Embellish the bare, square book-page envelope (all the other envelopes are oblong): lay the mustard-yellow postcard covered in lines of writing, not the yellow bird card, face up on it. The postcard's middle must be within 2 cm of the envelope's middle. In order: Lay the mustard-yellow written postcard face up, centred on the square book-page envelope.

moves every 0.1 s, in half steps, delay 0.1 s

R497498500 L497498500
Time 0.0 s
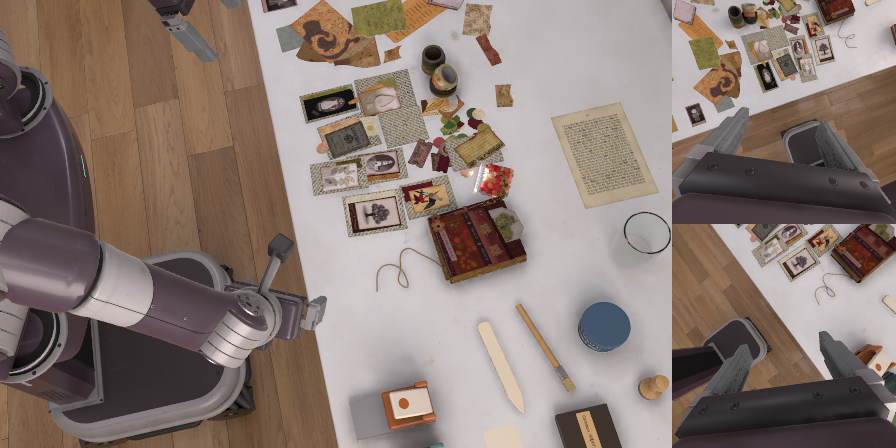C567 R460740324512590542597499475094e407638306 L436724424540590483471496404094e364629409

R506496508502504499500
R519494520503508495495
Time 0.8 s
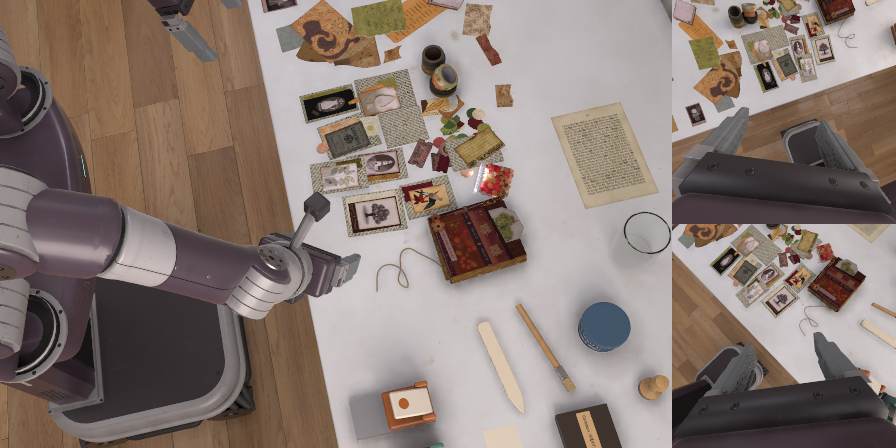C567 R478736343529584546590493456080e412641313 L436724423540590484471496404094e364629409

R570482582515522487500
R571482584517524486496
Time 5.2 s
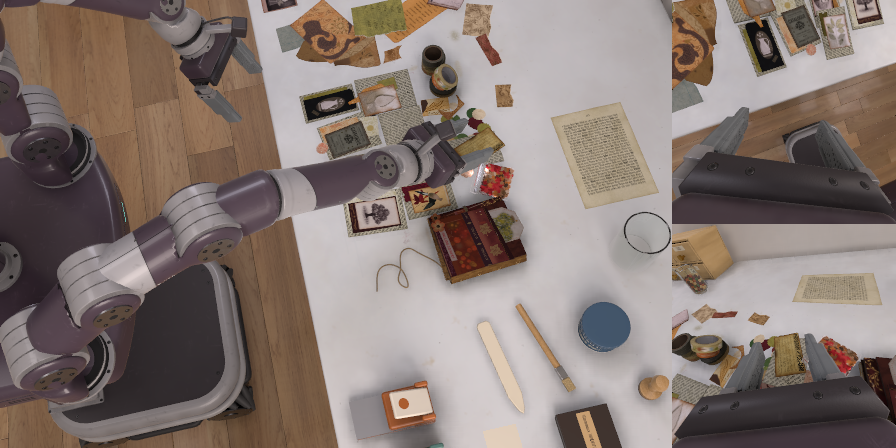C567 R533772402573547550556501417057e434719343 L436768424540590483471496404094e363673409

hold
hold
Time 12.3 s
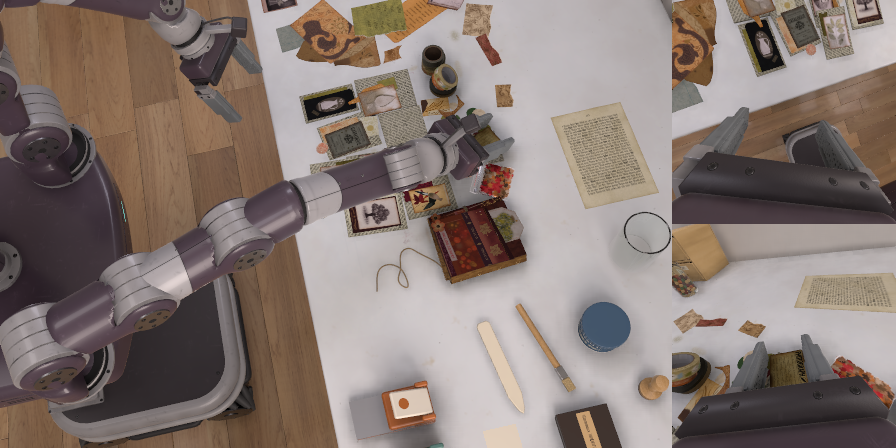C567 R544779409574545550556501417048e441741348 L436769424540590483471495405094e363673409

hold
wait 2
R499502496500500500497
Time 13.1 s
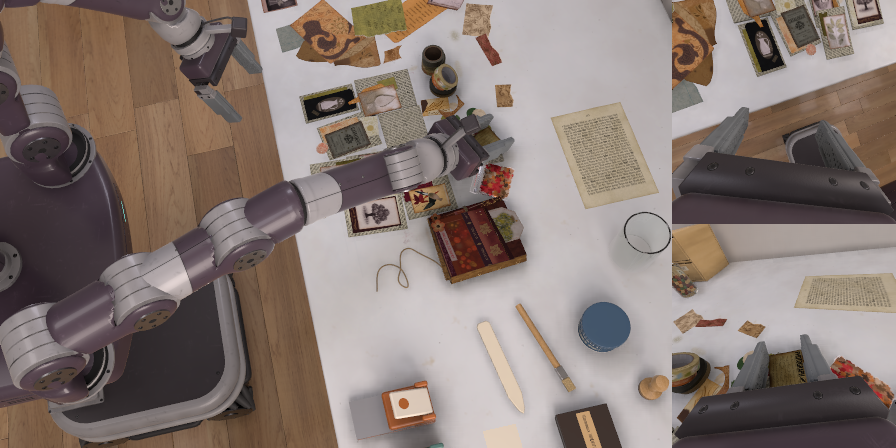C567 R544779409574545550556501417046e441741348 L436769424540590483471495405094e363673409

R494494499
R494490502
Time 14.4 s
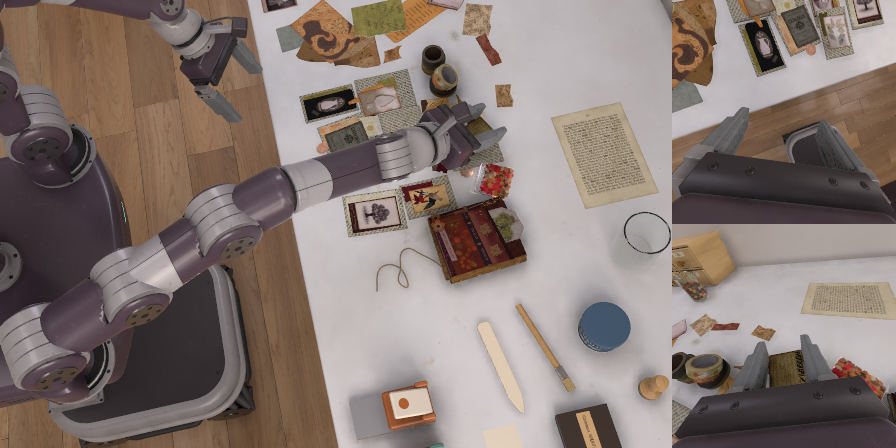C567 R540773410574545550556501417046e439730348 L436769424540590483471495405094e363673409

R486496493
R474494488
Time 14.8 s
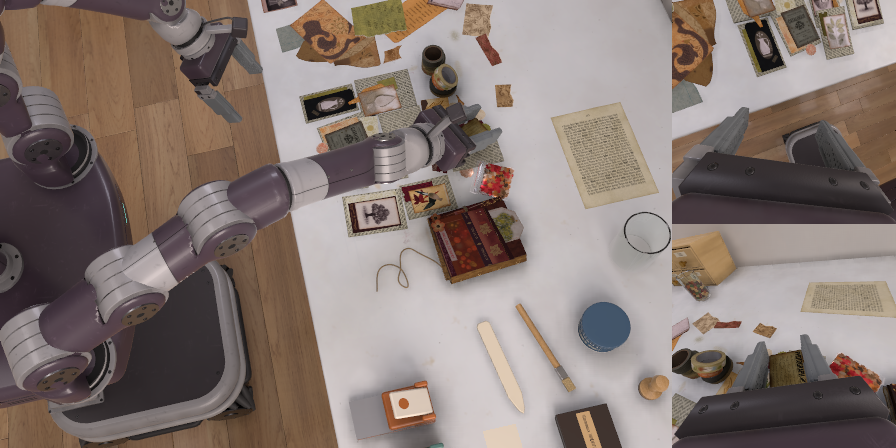C567 R536772409574545550556501417046e436725347 L435768424540590483471496405094e363674409

R426492501500510500500
R426504514498518501500
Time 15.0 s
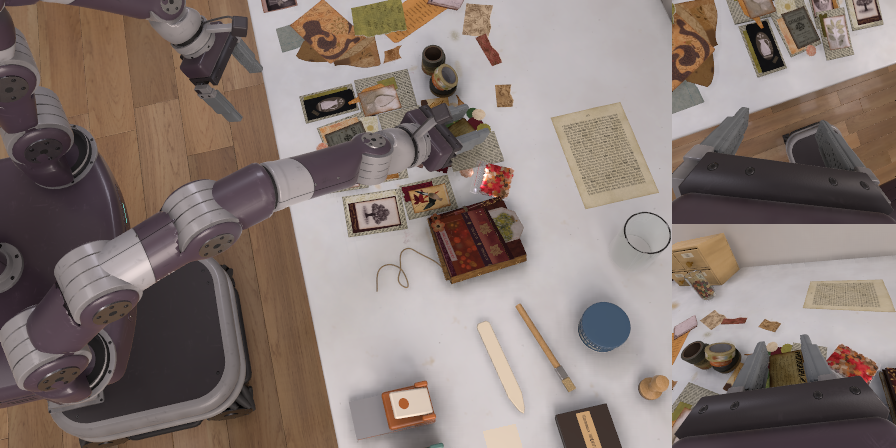C567 R529771409576544548553501415046e429723347 L436769424540590483471495405094e364673409

R438506525499524498500
R444514530499528498500
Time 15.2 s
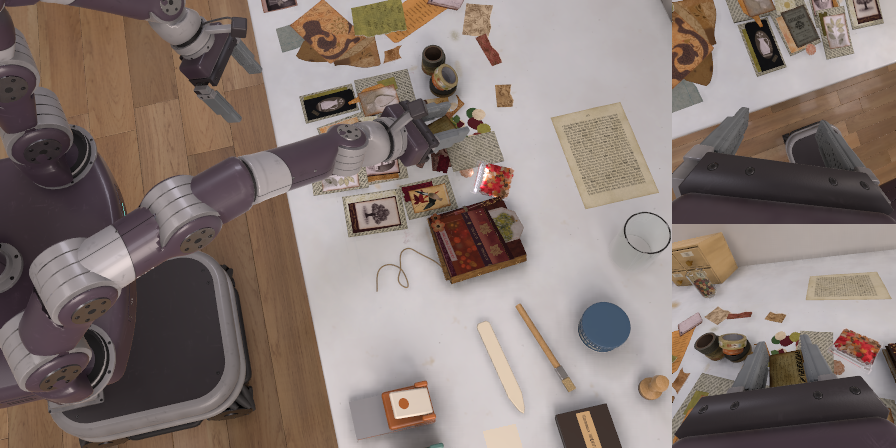C567 R522771411580544541546501411046e424722349 L435769424540590483471495405094e364673409

R454520530499528498500
R463526525499528498500
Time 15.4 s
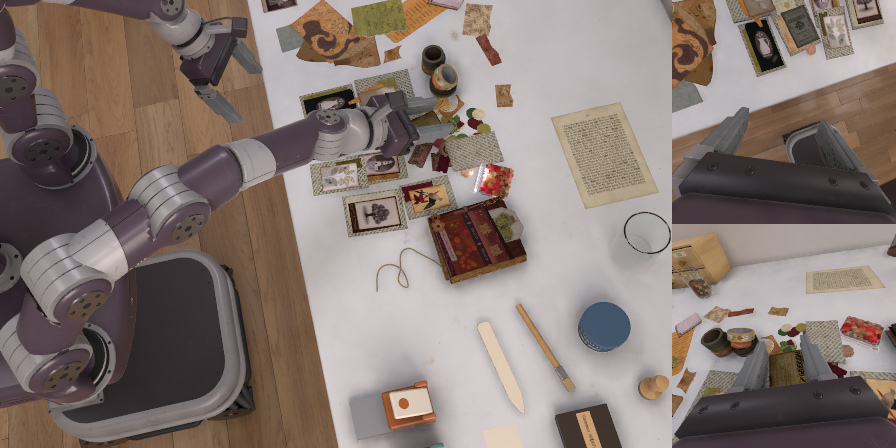C567 R518774414584544533536500407046e421722354 L436769424540590483471495405094e364673409

R477524516500526497500
R485520507500522497500
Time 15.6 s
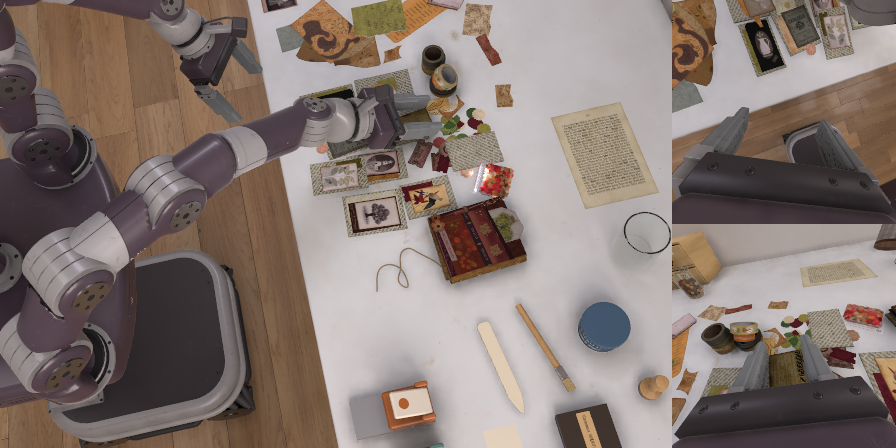C567 R515776417587543525527500404046e419724358 L436769424540590483471496405094e364673409

R491514502500512497500
R494508499
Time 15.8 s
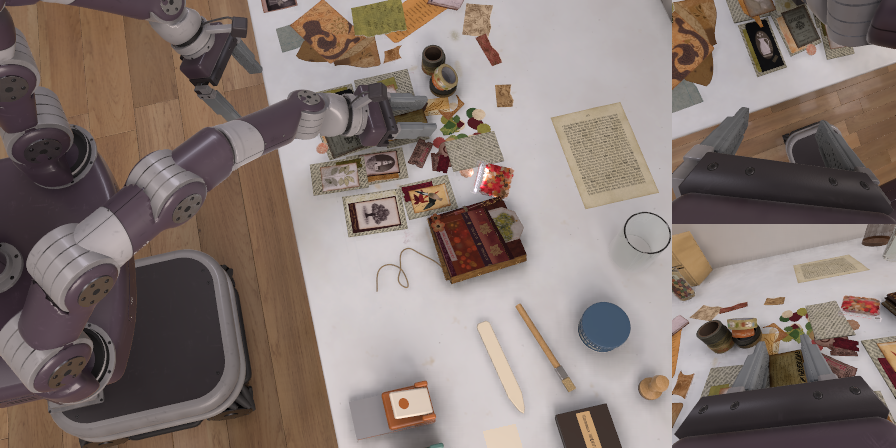C567 R514778417588543520522500403046e419726360 L436769424540590483471495405094e364673409

hold
R497500500
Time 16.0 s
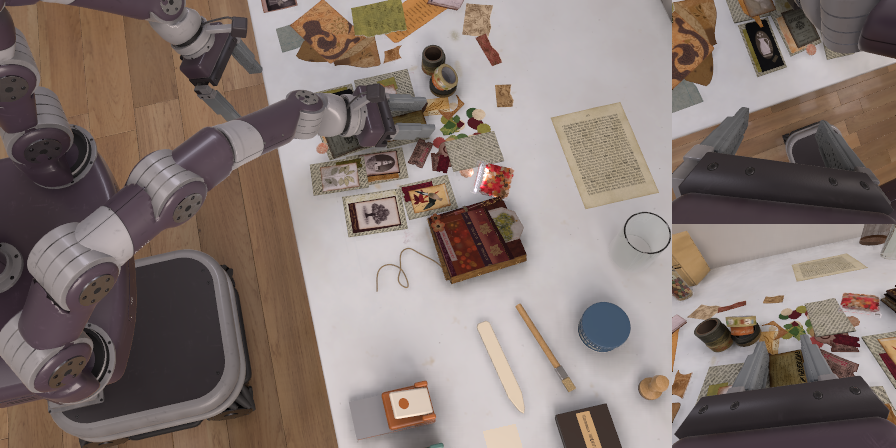C567 R514779417588542520522500402046e418727360 L436769424540590483471495404094e364673409

hold
R499498498
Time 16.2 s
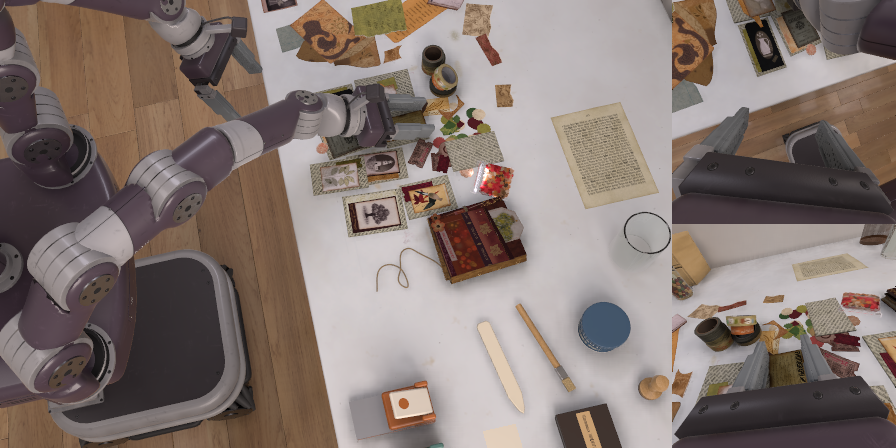C567 R514779417588542520522500403046e418727360 L436769424540590483471495405094e364673409

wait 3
R497496497
hold
R499496496
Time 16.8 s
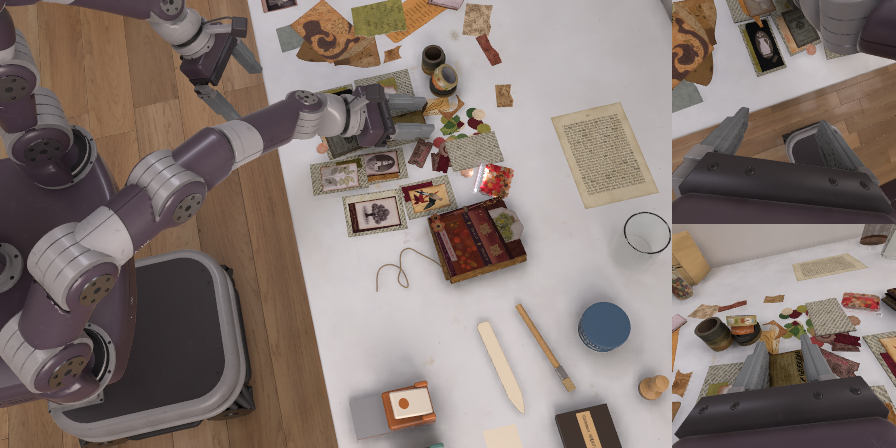C567 R514779417588542520522500403046e418727360 L436769424540590483471495405094e364673409

hold
hold
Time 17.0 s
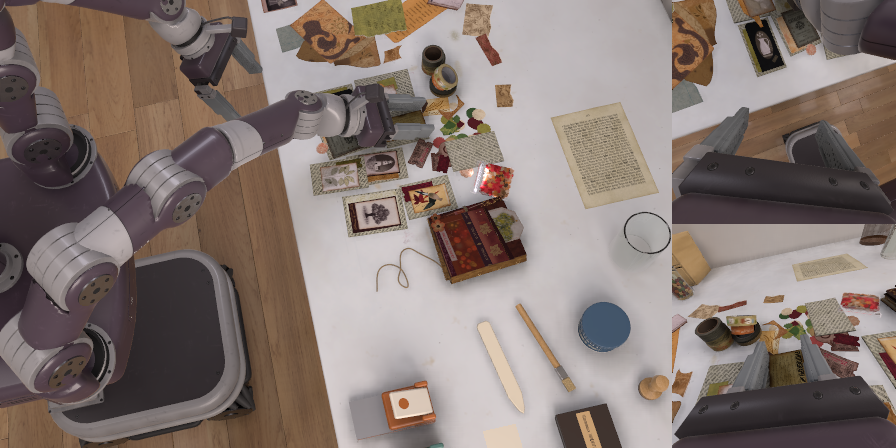C567 R514779417588542520522500403046e418727360 L436769424540590483471495405094e364673409

hold
R499500498500502500509
hold
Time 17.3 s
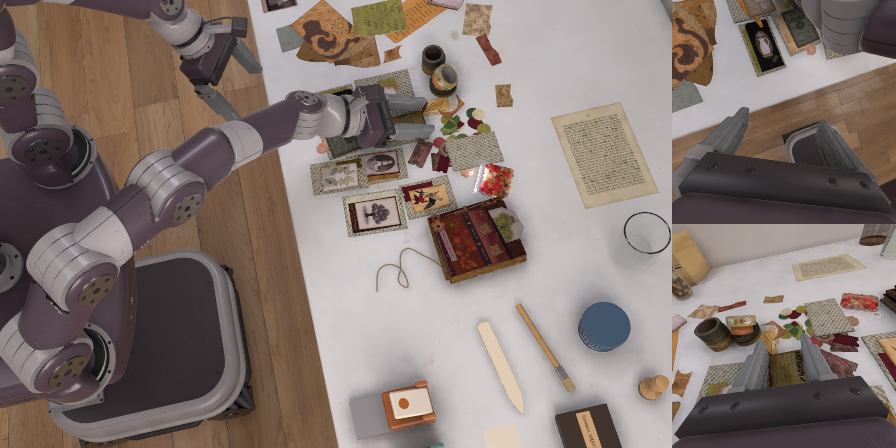C567 R514779417588542520522500402046e418727360 L436769424540590483471495405094e364673409

R499498498500500500500
hold
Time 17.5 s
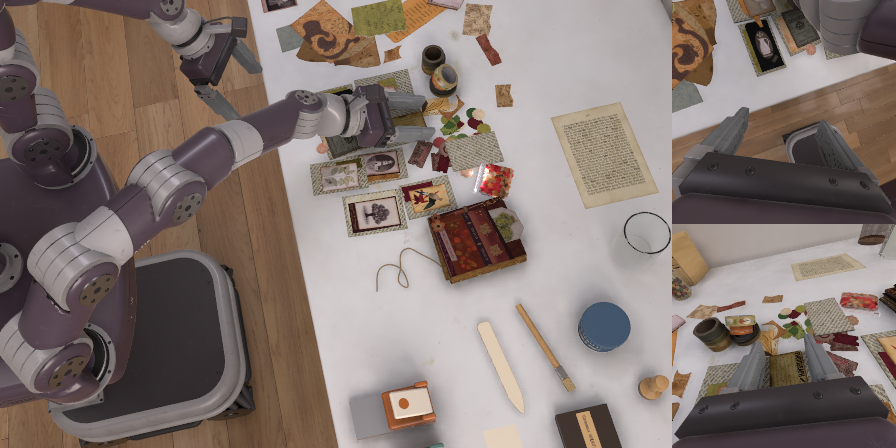C567 R514779417588543519522500402055e418727360 L436769424540590483471495405094e364673409

R499496498
R499490498
R497482497500500500507
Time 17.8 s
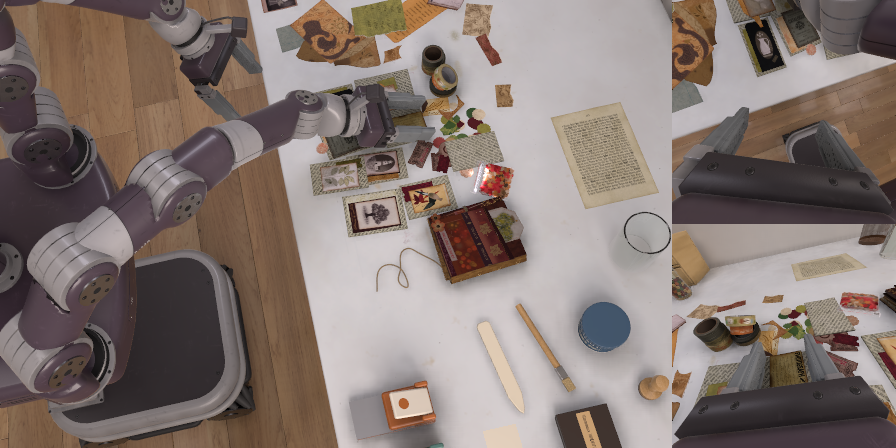C567 R514779417588543519522500402055e418726360 L436769424540590483471495405094e364673409

R497466497
R495450494502500499513
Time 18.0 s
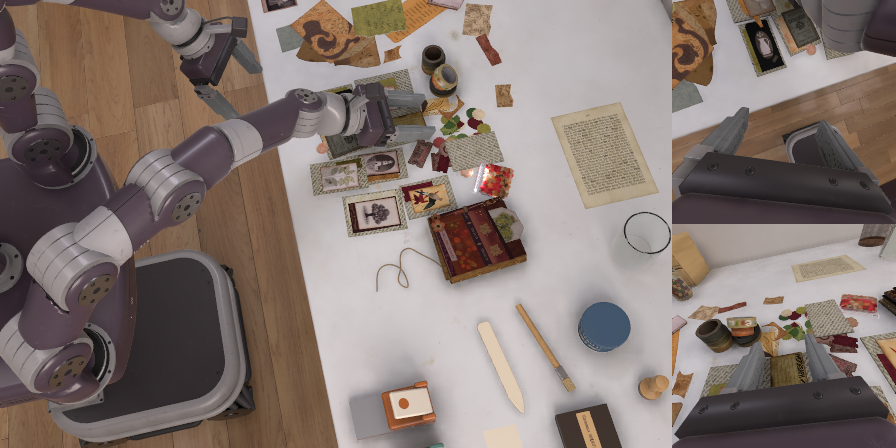C567 R514777417588543519522499402062e418724360 L436769424540590483471495405094e364673409

R487430485
R480416472500500500513
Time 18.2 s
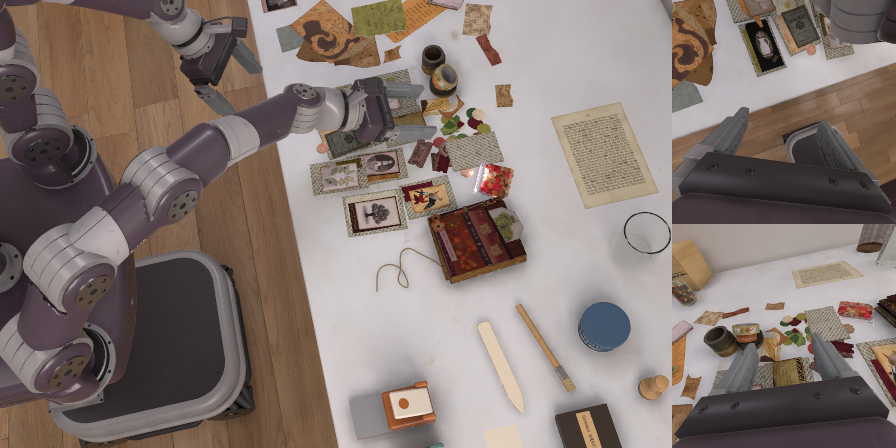C567 R513771416589542520522500402075e416719358 L436769424540590483471495405094e364673409

R472422463
R470438460500500500506
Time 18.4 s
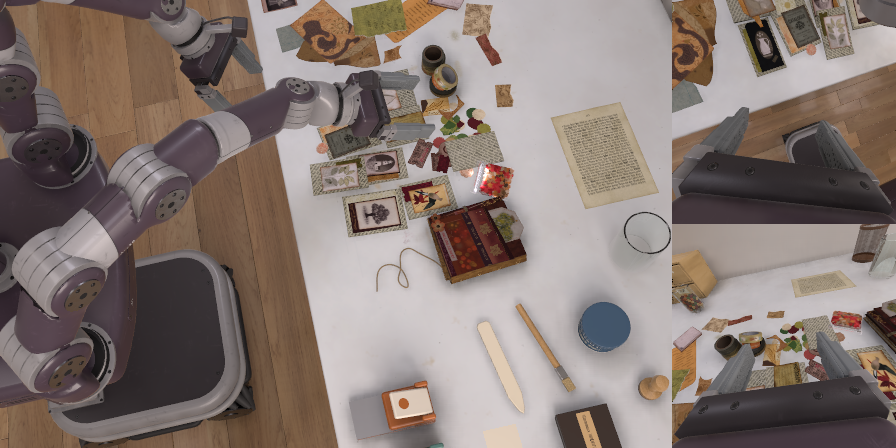C567 R511762413589542520522500403088e413711354 L436769424540590483471495405094e364673409

R474458462
R480472470
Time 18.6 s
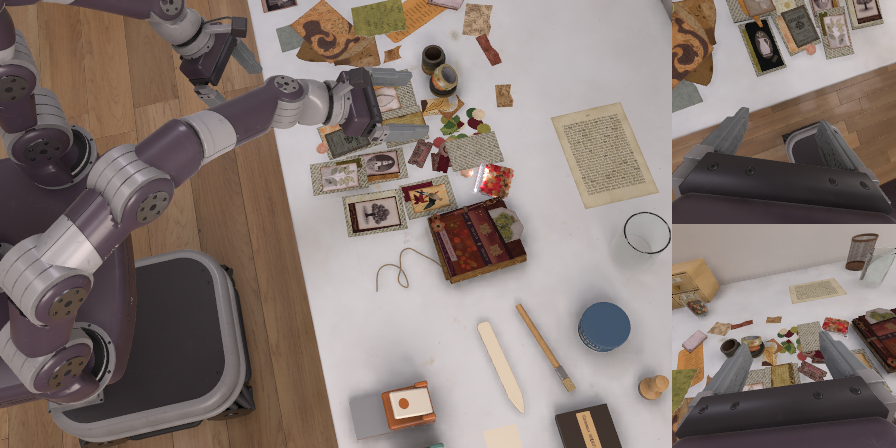C567 R507756409589542520523500403094e410706351 L436769424540590483471495405094e364673409

R488488482
hold
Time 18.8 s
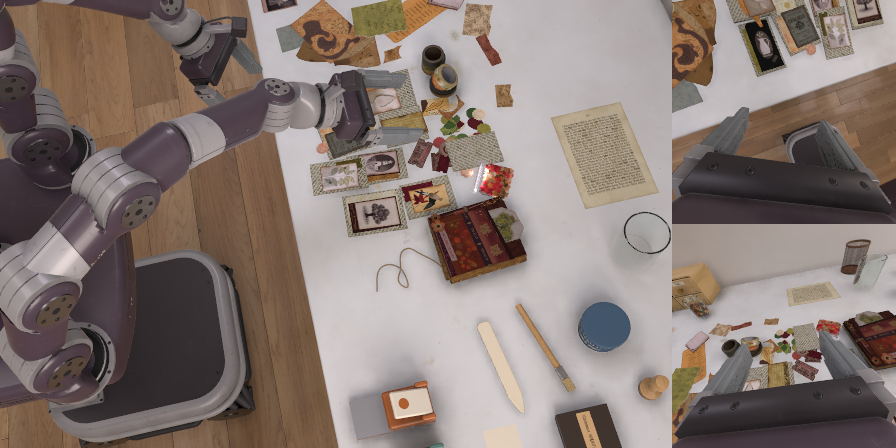C567 R506754406589542520523500403094e409705349 L436769424540590483471495405094e364673409

hold
hold
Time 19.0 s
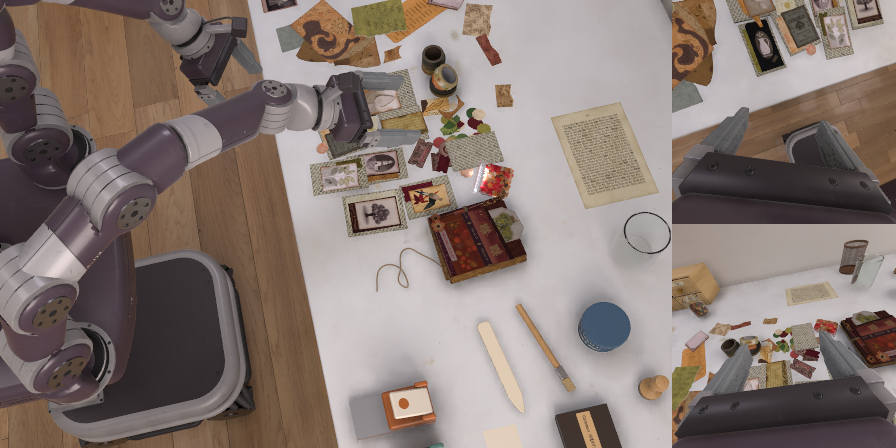C567 R505754406589542520522500403094e409705349 L436769424540590483471495405094e364673409

hold
hold
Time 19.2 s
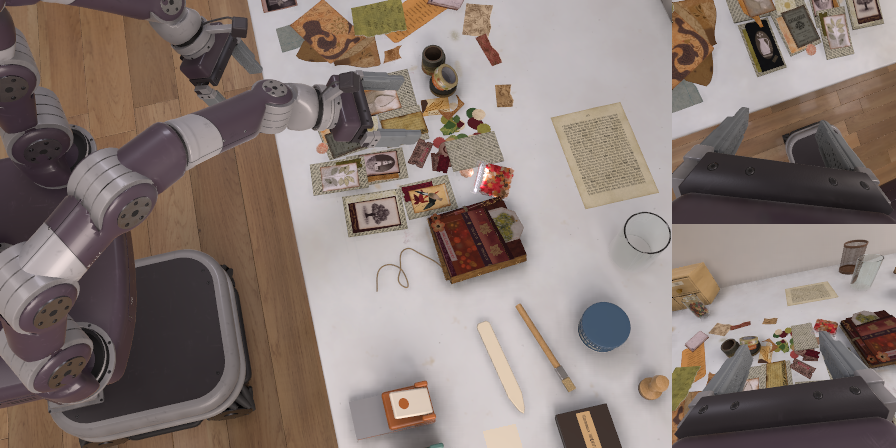C567 R505754406589542520522500402094e409705349 L436769424540590483471495405094e364673409

hold
hold
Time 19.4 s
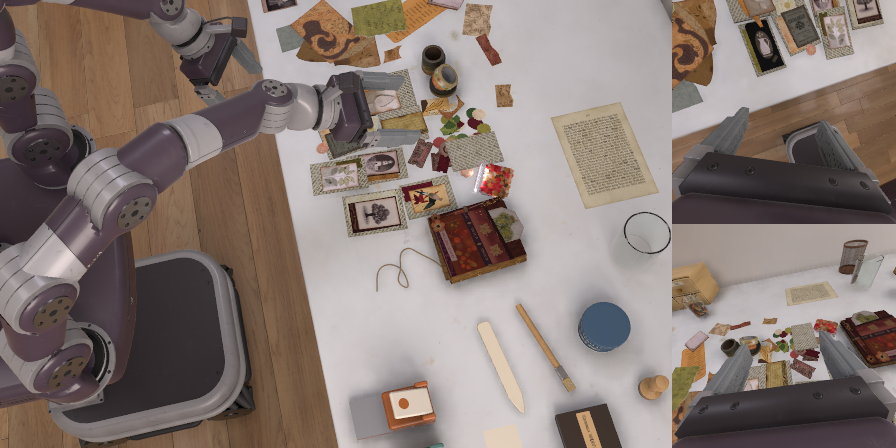C567 R505754406589542520522500402094e409705349 L436769424540590483471495405094e364673409

hold
hold
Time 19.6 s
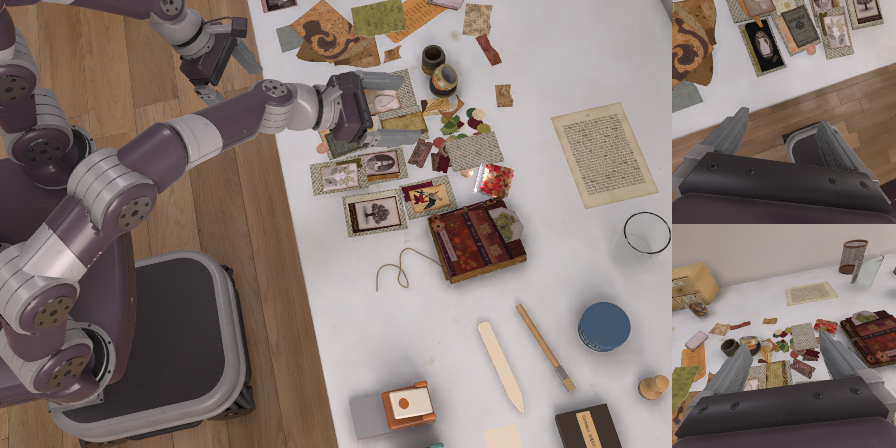C567 R505754406589542520522500402094e409705349 L436769424540590483471495405094e364673409

done
